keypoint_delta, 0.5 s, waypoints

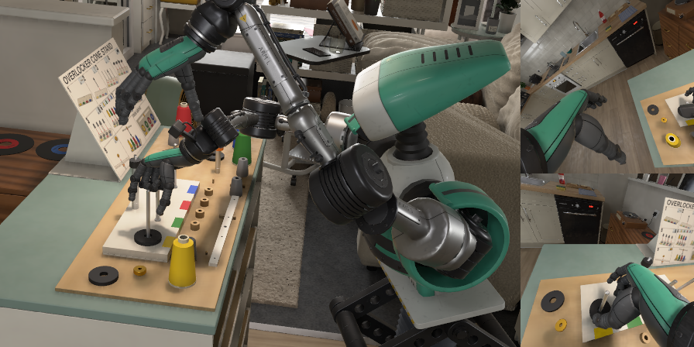R -186 648 1199, -26 90 -34, -80 0 61, 45, tips 15 6 124, 15 88 125, 7 43 74, -10 40 66, -22 39 60. L -131 376 997, 0 100 0, 99 0 15, 96, tips 15 12 123, 21 -106 124, 4 -106 125, -13 -107 122, -28 -104 102. Base. Camera 1627, 3 43 90, 100 -8 0

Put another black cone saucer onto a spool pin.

R463470449525502501505501487t500499500i500500500m500501499r500500500l500500500 L500500500 B500500500
